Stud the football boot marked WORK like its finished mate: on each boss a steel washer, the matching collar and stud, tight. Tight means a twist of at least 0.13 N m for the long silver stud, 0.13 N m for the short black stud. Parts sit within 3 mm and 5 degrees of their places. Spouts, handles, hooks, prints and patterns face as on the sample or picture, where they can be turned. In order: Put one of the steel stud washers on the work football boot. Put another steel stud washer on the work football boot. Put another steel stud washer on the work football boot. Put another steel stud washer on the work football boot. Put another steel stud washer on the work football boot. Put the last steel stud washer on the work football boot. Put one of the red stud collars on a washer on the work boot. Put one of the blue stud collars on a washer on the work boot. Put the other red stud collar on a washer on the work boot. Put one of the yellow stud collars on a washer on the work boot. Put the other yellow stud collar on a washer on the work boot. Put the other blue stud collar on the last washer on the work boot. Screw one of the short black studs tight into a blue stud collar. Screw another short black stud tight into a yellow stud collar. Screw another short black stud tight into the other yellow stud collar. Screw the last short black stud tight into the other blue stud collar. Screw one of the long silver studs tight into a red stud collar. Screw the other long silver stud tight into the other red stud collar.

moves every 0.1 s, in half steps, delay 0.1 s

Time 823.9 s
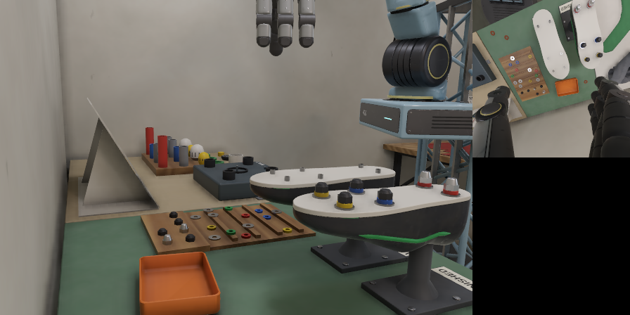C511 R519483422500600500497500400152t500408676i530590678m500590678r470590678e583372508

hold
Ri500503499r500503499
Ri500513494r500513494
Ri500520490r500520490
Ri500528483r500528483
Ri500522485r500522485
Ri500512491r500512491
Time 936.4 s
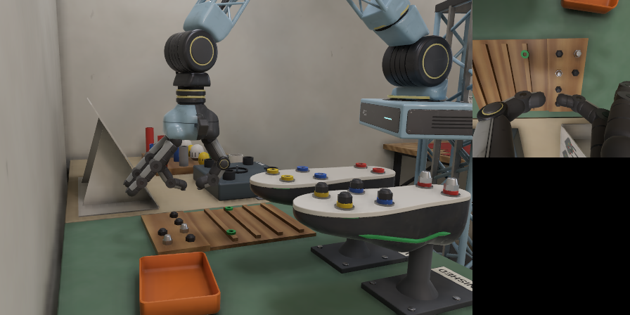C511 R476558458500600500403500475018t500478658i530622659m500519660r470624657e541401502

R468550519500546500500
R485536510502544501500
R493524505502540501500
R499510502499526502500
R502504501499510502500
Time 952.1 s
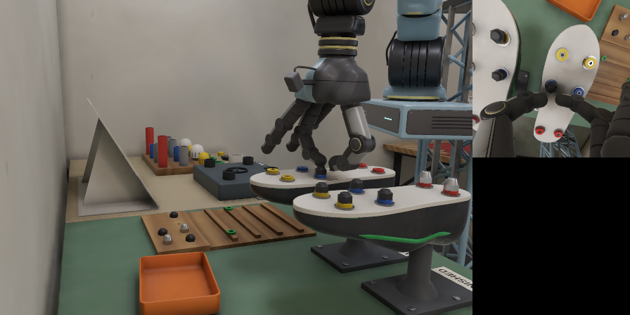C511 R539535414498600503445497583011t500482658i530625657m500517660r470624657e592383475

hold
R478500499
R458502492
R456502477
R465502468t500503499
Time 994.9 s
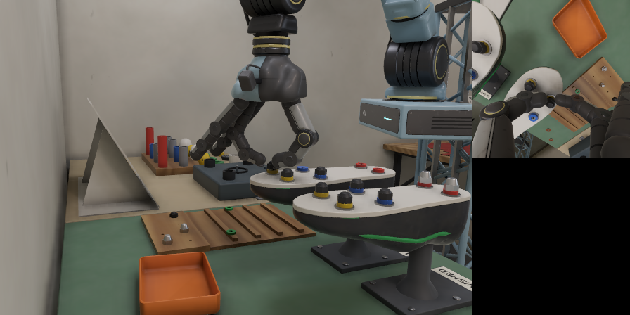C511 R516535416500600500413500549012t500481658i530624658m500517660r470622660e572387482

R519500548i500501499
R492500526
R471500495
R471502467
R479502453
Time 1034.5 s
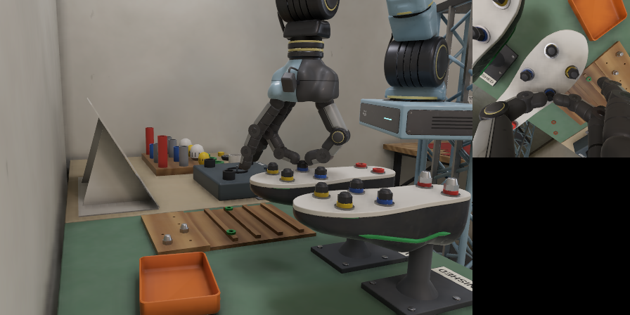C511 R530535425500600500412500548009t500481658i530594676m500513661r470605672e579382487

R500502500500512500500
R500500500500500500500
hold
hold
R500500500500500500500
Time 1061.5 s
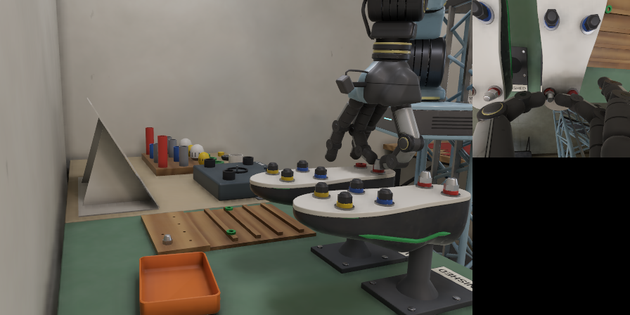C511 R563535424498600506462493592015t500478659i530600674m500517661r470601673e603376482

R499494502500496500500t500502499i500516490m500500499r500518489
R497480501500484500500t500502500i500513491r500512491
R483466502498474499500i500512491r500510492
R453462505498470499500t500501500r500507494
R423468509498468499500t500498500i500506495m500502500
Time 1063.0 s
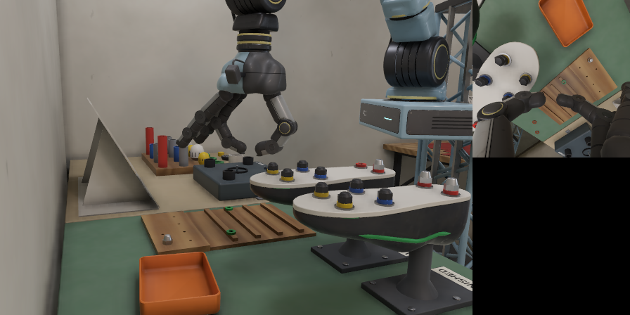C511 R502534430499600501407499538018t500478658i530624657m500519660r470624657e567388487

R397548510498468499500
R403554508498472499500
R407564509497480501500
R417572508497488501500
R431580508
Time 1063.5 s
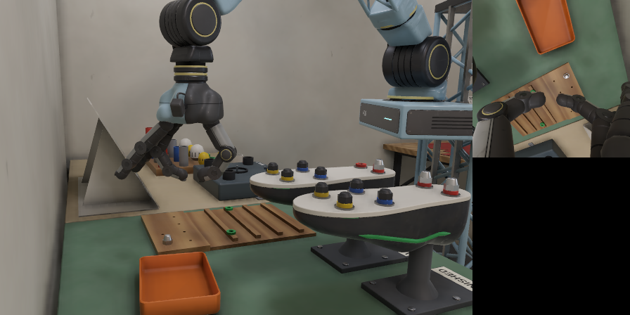C511 R477549433501600500401501516018t500478658i530624657m500519660r470624657e545405487

R449582505
R467576504
R483560502
R496540500
R500524500
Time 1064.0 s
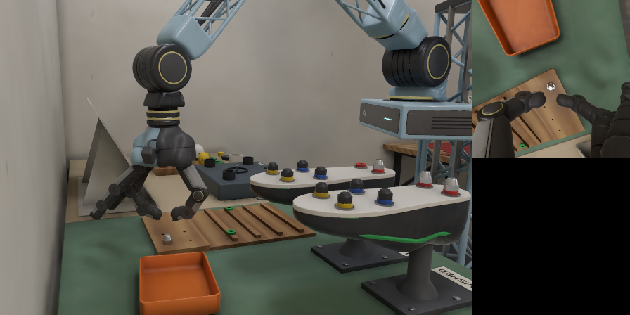C511 R468567434501600500401501516018t500478658i530624657m500519660r470624657e536418484

hold
hold
hold
hold
hold
R501500498
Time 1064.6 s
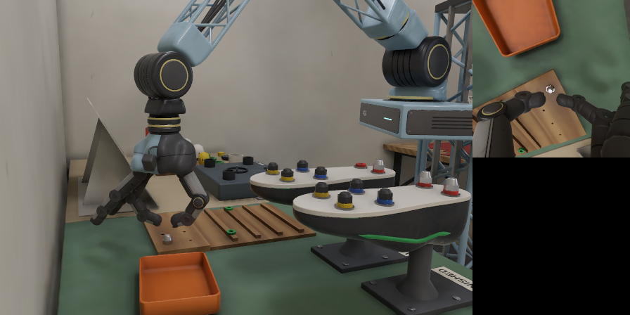C511 R468568434500600500401500516018t500478658i530624657m500519660r470624657e536418483

hold
hold
hold
R500512500
R501526498
R501532498
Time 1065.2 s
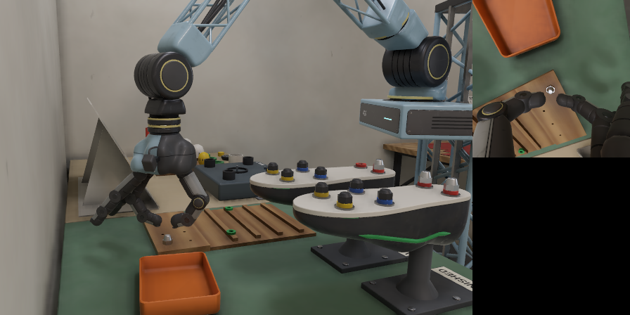C511 R468570434500600500401500516018t500478658i530624657m500519660r470624657e535420482

R502528501
R501518503
R502514501t500503500m500498500
R500508500t500506500m500495500
hold
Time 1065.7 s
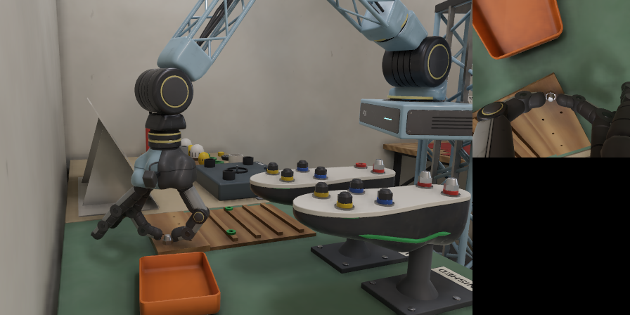C511 R469576434500600500401500516016t500479658i530624657m500518660r470624657e533423481

Rt500505500m500495500
Rt500499500m500499500
Rt500500498i500498502m500497498r500499501
R500498500500498500500t500502498i500493506m500495497r500495504
R500494500500482500500t500502498i500493506r500492506
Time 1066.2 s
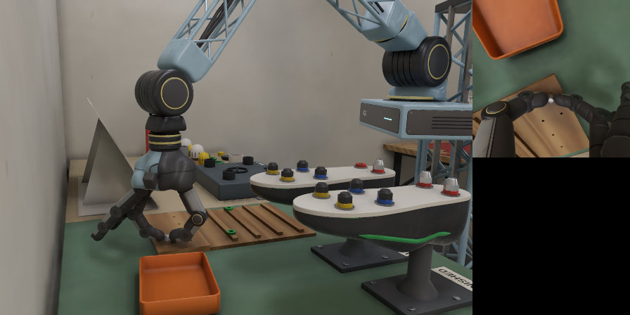C511 R469576434500600500401500516010t500482658i530624658m500515660r470624658e533423481

R500486500500464500500t500503499i500492506m500495498r500493506
R501478503500456500500i500492506r500492506
R501468503500454500500i500492506r500492506
R502458501500454500500t500503498i500492505r500493505
R505450499500452500500i500492505r500493504
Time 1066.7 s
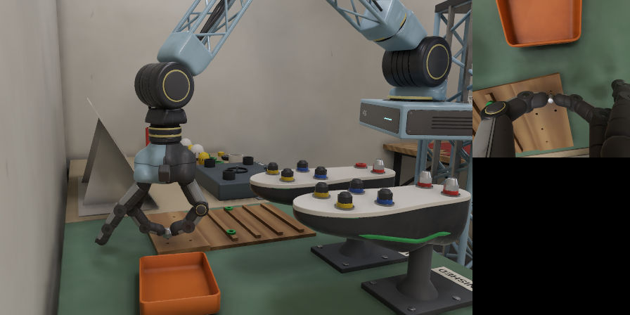C511 R469570434500600500402500482009t500482658i530611667m500515660r470612667e533419487

R509442501500452500500i500493504r500495503
R514436499501452498500i500493504r500495503e508464539
R521434500501452498500r500495503
R527434502501452498500
R534436501500450500500
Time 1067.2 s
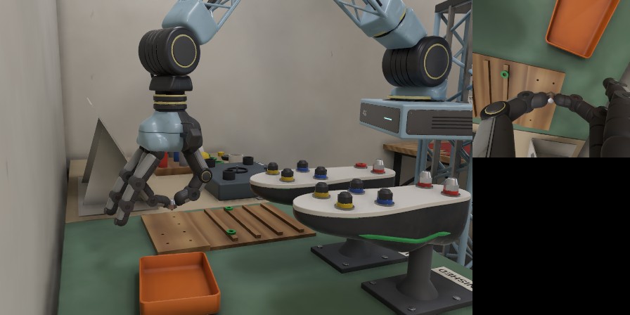C511 R472556434500600500416500445009t500482658i530602673m500515660r470605672e535412495

R541440501498448499500
R544444500499448497500
R548448500501448498500
R553454500501448498500
R557456501500446500500
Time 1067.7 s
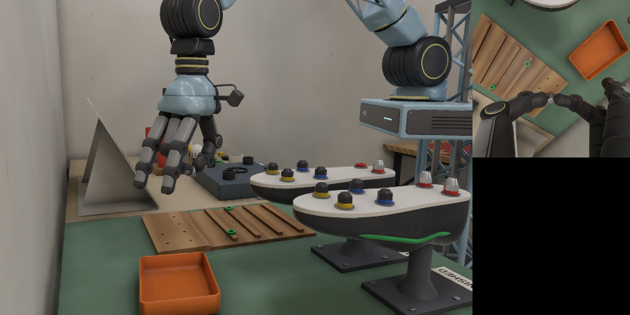C511 R482541434500600500450500413009t500482658i530601673m500515660r470602673e541400503

R559462502500446500500
R564466500501446498500
R564470500501446498500
R566474501501446498500
R568478502501444498500
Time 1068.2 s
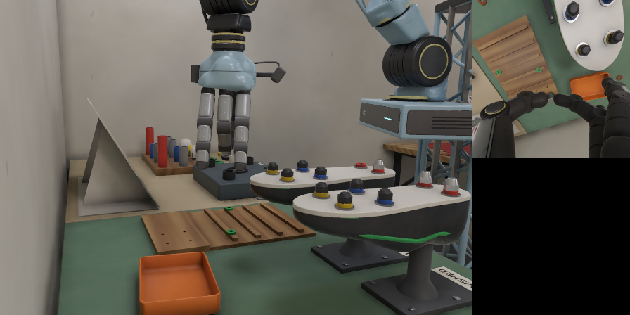C511 R498531433499600500498500400009t500482658i530601673m500515660r470602673e549391510

R569482501501444498500
R569486501501446498500
R571488502501446498500
R572490500499446497500
R572494500498446499500
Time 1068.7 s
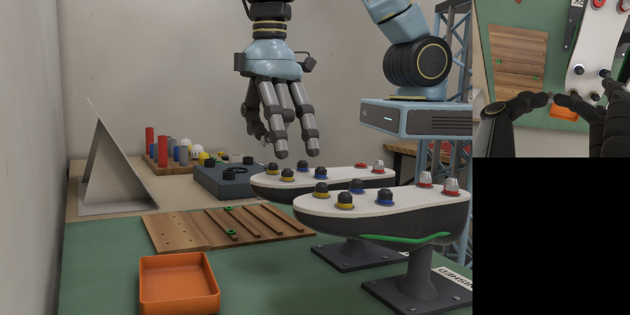C511 R519526434500600500552500415009t500482658i530601673m500515660r470602673e556384516

R571496502500446500500
R573498501501448498500
R572500500501448498500e504496514
R569504501501448498500
R566506501500450500500
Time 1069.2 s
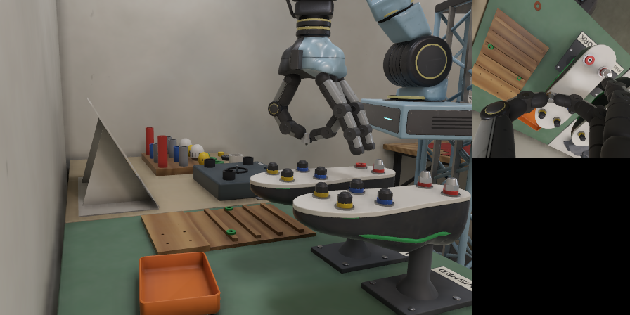C511 R537526434499600500586501449009t500482658i530601673m500515660r470602673e559382519

R564506500498452499500
R557506501499452497500
R549508503501452498500
R541510501501452498500
R538508499501452498500
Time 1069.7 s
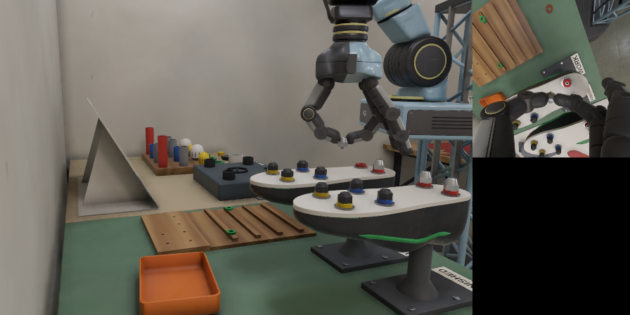C511 R553528434500600500600500492009t500482658i530601673m500515660r470602673e558382520

R530506501498454499500
R522506501498454499500
R515506502500454500500
R507504500500458500500
R504502500501474498500
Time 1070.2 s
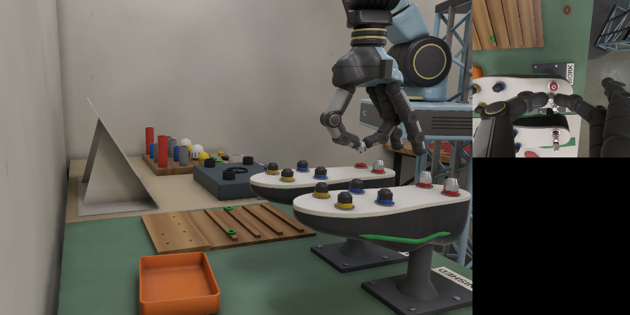C511 R559530434500600500594500534009t500482658i530601673m500515660r470602673e553385521

hold
R500500500500500500500
hold
hold
R500508507
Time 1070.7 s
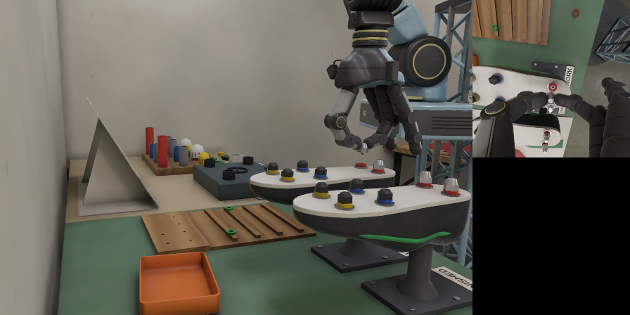C511 R559530434500600500591500541009t500482658i530601673m500515660r470602673e552386522

R502516513
R502518513
R502514508
R501512503
R500510500
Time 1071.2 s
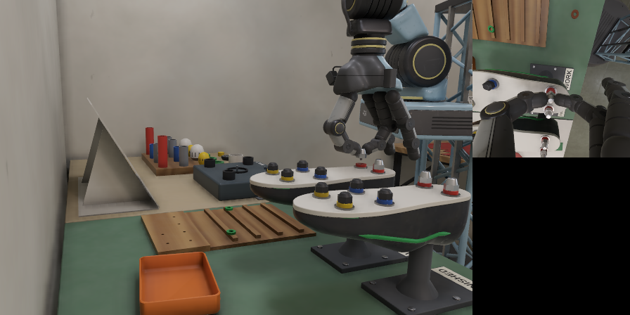C511 R559533436500600500591500541009t500482658i530601673m500515660r470602673e551387521

R500506500500508500500
R502500501500520500500
R502498501500540500500
R500500500500558500500
R500500500500570500500
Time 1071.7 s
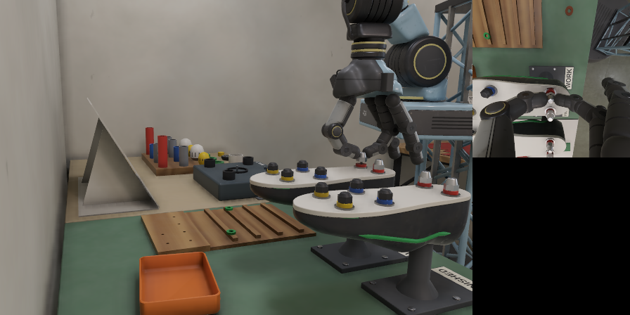C511 R560534436500600500596500527009t500482658i530601673m500515660r470602673e554385519

R501498498500574500500
R500498500502564501500
R500500500502550501500t500502499m500496498r500499500
R500500500499528502500t500501500m500499499
R501500503499510502500t500499500m500501500r500501500
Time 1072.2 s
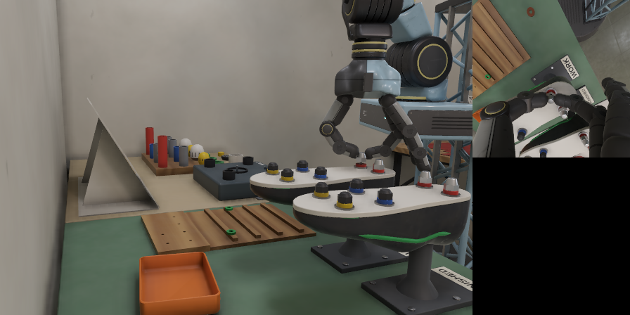C511 R560534436500600500594500466009t500482658i530601673m500515660r470601673e563380514

R503500511r500501500
R508500518t500498500m500501500
R509498524t500499500
R505500519i500511494m500501500r500510494
R486500496i500516490r500514491
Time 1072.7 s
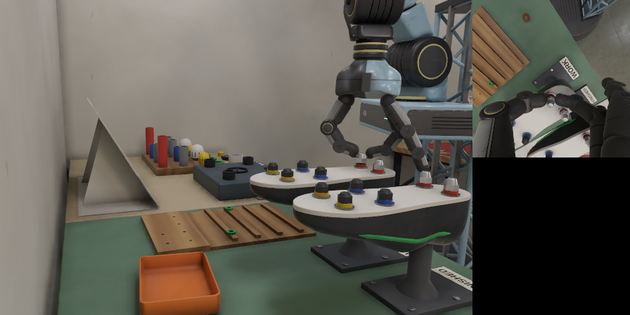C511 R561534439499600500594501465012t500481658i530601673m500516660r470602673e565379515

R472500472i500516489r500517488
R479500456i500513490r500513490
R492502449
R515504478i500505496m500495498
R529500517r500502498
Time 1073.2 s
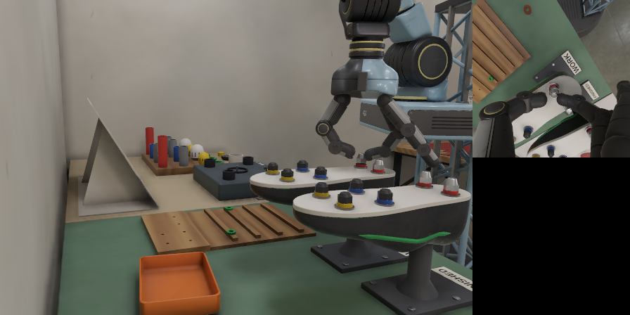C511 R558535432500600500594500465014t500481658i530621660m500518661r470622660e562382512

R522496545i500502498
R507500548t500504499r500502498
R486500517t500504498
R471500483t500502499r500504496
R478500457
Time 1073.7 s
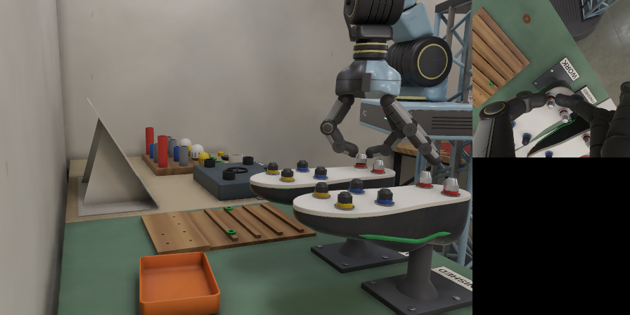C511 R560534439499600500594501465012t500481658i530624657m500516660r470622660e565379515

R492502454
R514502483m500495498r500503497
R528500519e511492509
R522498543e516484525
R508500546m500501500r500503497e511486529
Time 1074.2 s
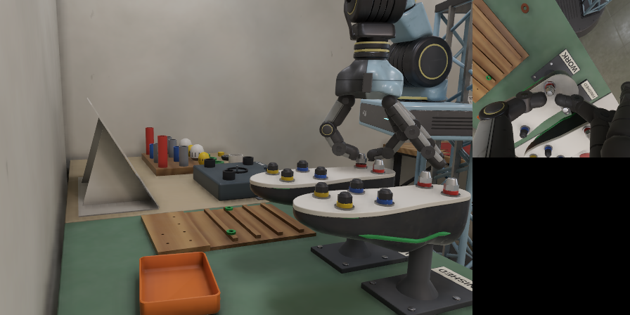C511 R561534434499600500594501465015t500478659i530624657m500516660r470621660e563380514

R486500517m500501500e498498515
R472500484e481512496
R477502459501500498500r500503497e475518479
R493502452
R515502481m500494498r500503497
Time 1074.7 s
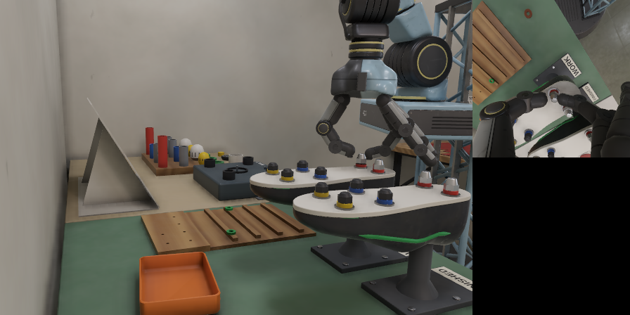C511 R558535433500600500594500465015t500481658i530624657m500520661r470619662e560382512

R529498517m500497499r500503497
R522498545m500499500r500503497
R509502549r500503497
R486500517r500503497
R471500483r500504496
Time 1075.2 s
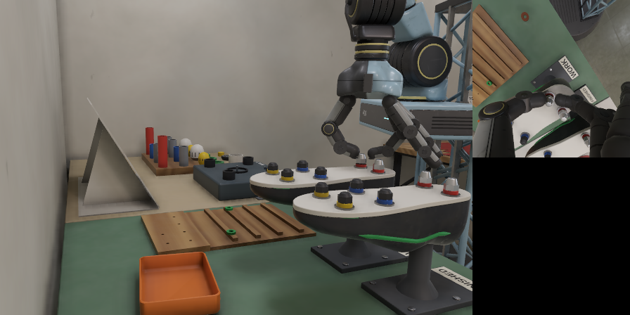C511 R561535439500600500594500465012t500481658i530624657m500516660r470616664e564379516

R477500459
R490502450r500506495
R500502468m500495498
R503500488
Rm500499500r500505496
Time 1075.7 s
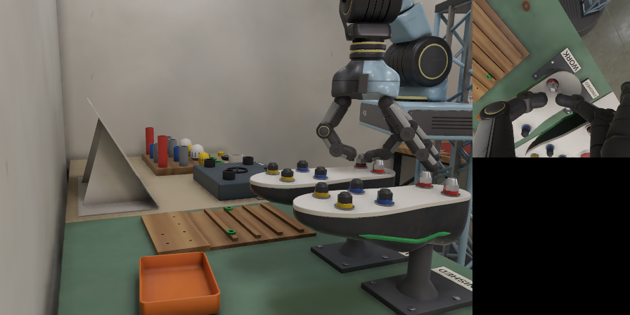C511 R558535430500600501594500465012t500482657i530624657m500517660r470617663e560383511

Rr500505496
R503500502r500505496
R518498517r500504496
R530498531r500503497
R522498545
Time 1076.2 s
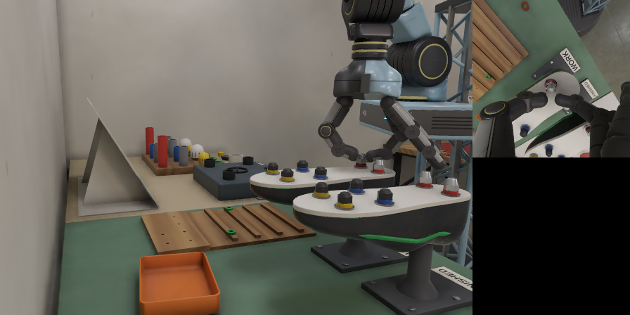C511 R560535432500600500594500465013t500480658i530624657m500516660r470623659e563381512

R510502547m500501500
R486502517
R471500483
R478500457
R495500453m500497499
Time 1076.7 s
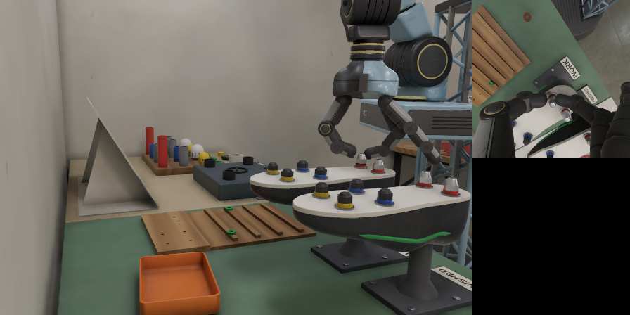C511 R559535437500600500594500465015t500481658i530624657m500519661r470624657e563380515

R515502481m500496499
R528500519
R522498545m500499500
R510500550
R486500517t500504498
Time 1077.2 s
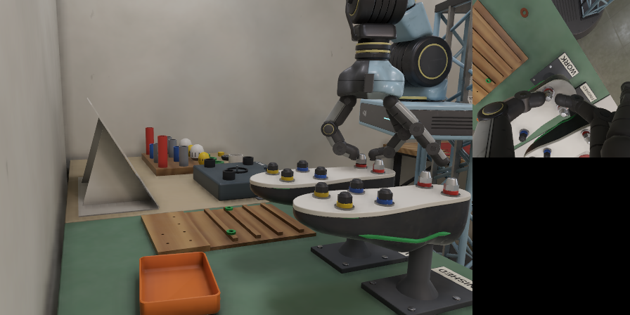C511 R562535437500600500594500465014t500479659i530624657m500516660r470624657e565379515

R471500483
R478502457t500501500
R495502453
R514502483
R528498519
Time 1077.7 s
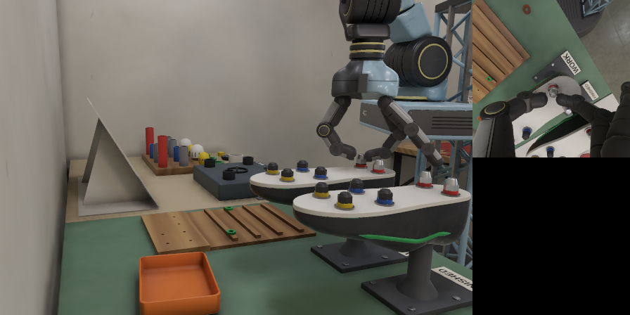C511 R559535431500600500594500465012t500482658i530624657m500517660r470624657e561382511

R523498544
R510500547
R486500517t500504498
R470500485
R479502460
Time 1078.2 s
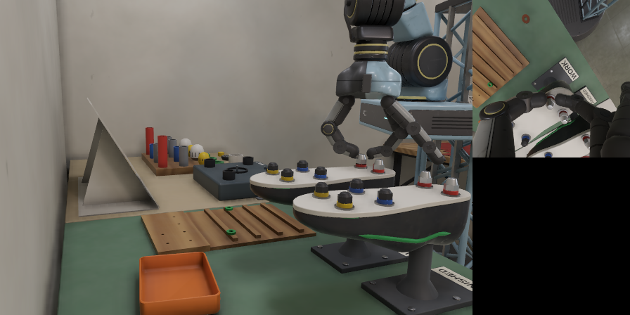C511 R560535438500600500594500465012t500481658i530624657m500517660r470624657e563380515

R495502453m500497499
R515502481t500499500m500496498
R529498517
R523498544
R509500549t500504498
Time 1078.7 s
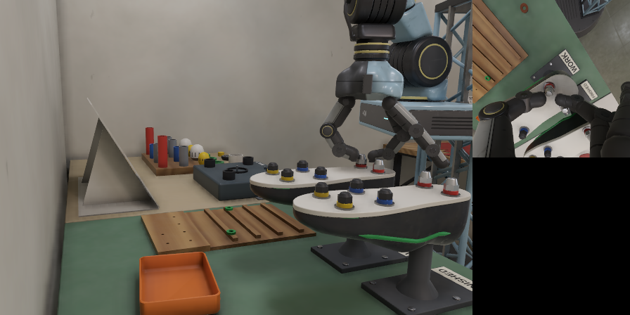C511 R561535434500600500594500465016t500477660i530624657m500516660r470624657e564380513

R486500517t500505498
R471500483
R478502457t500501500
R494502455m500497500e479518476
R516502484m500496499
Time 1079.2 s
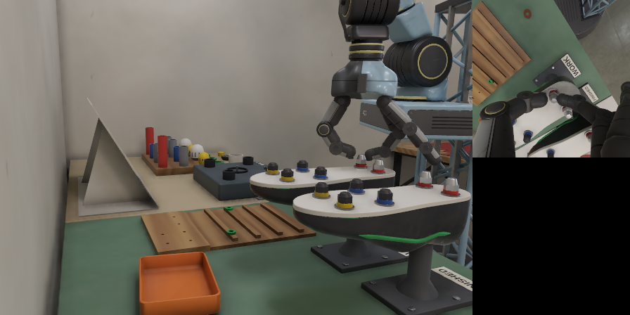C511 R558535435500600500594500465015t500482658i530624657m500520661r470624657e562381513

R528498519
R522498543
R508500546m500501500
R486502517t500505498
R471500486t500502499
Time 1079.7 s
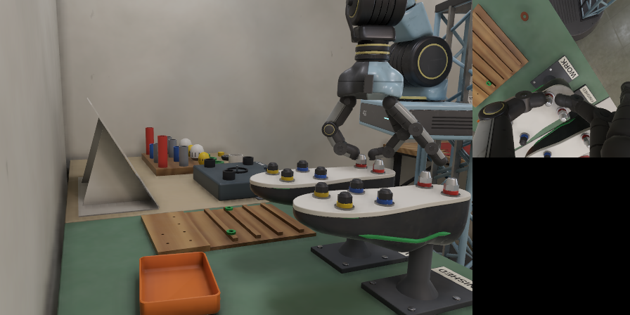C511 R561535439500600500594500465013t500480658i530624657m500516660r470624657e564380515

R479500460
R495500453m500497500
R515502481m500495499
R529500517m500498499
R522498545
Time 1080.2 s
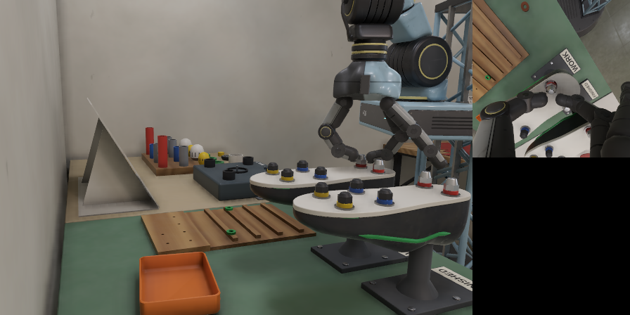C511 R560535432500600500594500465013t500480659i530624657m500516660r470624657e562381512

R510502550
R487502518t500504498
R471500483
R477500459
R491500451m500497500
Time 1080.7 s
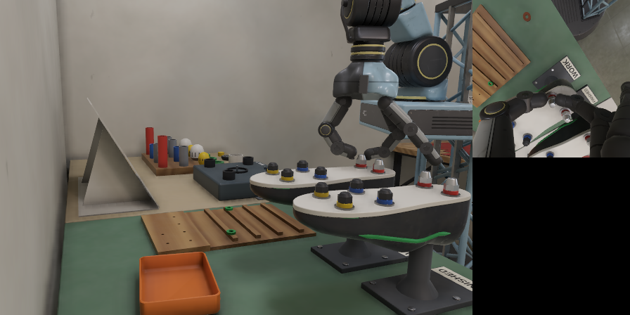C511 R559535436500600500594500465015t500481658i530624657m500520661r470624657e561381513

R500502468m500496499
hold
hold
hold
R515500513
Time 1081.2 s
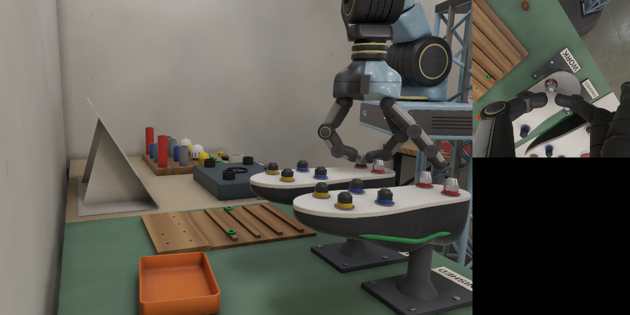C511 R558535431500600500594500465011t500482658i530624657m500516660r470624657e560383511

R529498530
R522496545
R509500549
R487500518
R471500483
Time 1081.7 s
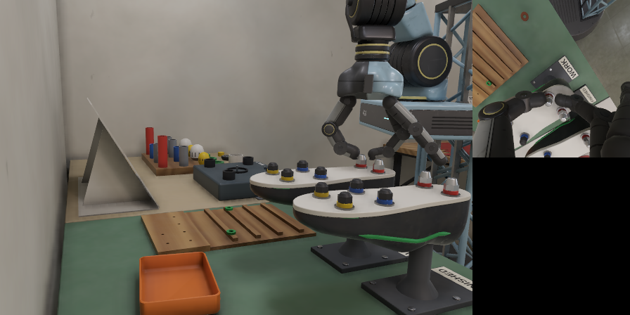C511 R561535439500600500594500465012t500481658i530624657m500516660r470624657e564379515

R478502457
R493502452
R515502481
R528498519
R522498545
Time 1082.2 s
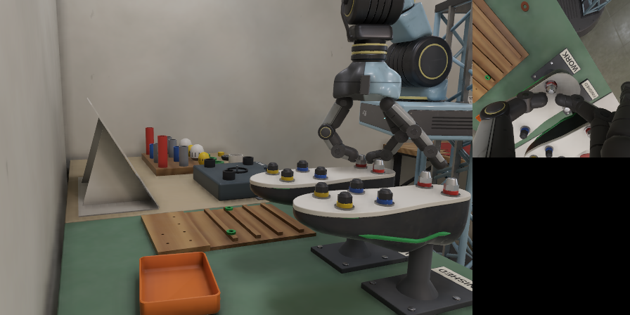C511 R560535432500600500594500465014t500479659i530624657m500516660r470624657e562381512

R509500549
R486500517
R471500483
R480502458
R495502453m500497499
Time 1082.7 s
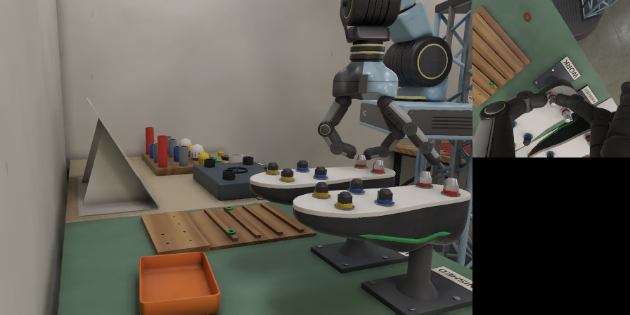C511 R559535436500600500594500465016t500481658i530624657m500520661r470624657e562381513

R515502481m500496498
R528498519
R522498545
R509500549
R486500517
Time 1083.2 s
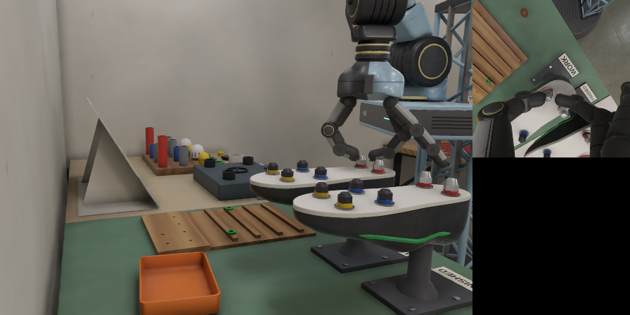C511 R562535437500600500594500465014t500479659i530624657m500516660r470624657e564379514

R471500483
R480502458m500500501
R490500446
R498502464m500495499
R502498489m500498499
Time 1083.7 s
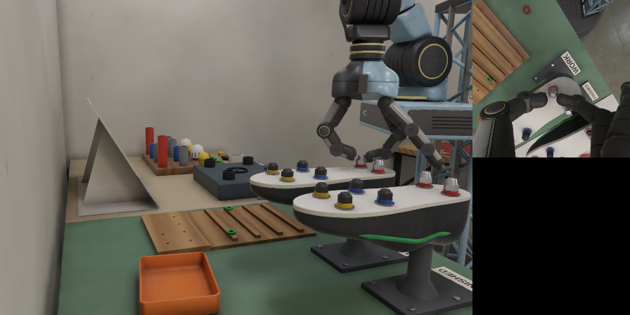C511 R558536431500600500594500465012t500482658i530624657m500517661r470624657e560383510

hold
hold
hold
hold
hold
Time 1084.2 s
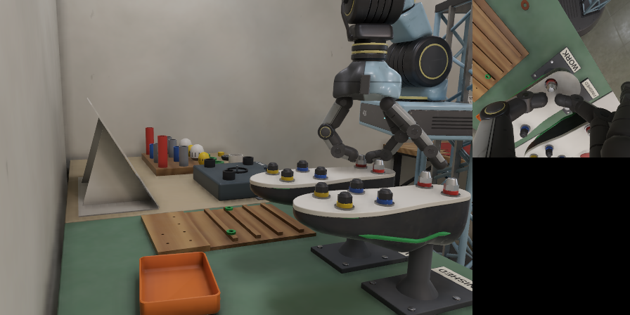C511 R558535431500600500594500465011t500482657i530624657m500516660r470624657e561383510

R499500502
hold
hold
hold
R506500501500472500500t500499500m500501500e482508511
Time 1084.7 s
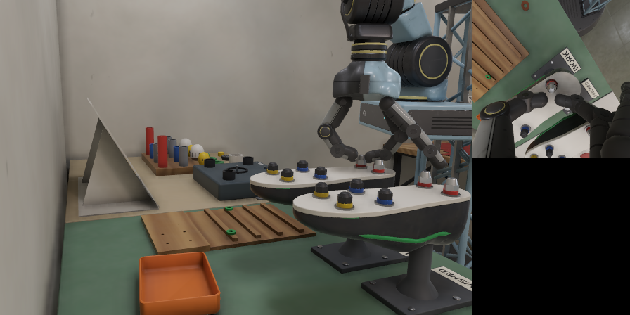C511 R558535431500600500594500465011t500482657i530624657m500516660r470624657e561383511

R511500504500444500500
R512500507500430500500
R510500506500430500500
R509500505498430499500
R507502508498430499500
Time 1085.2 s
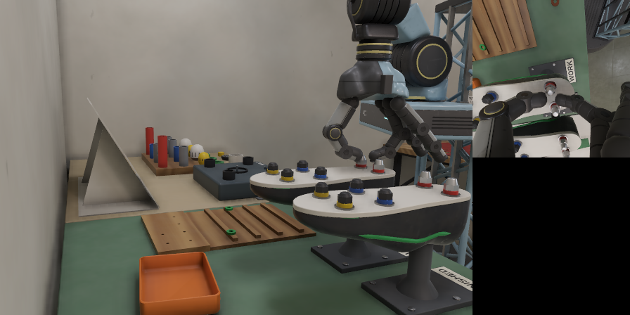C511 R561535432500600500599500516013t500480658i530624657m500517660r470624657e555385514

R506500510500430500500
R506500510500430500500
R501500510500430500500
R498500511500430500500
R494500510500430500500t500502500
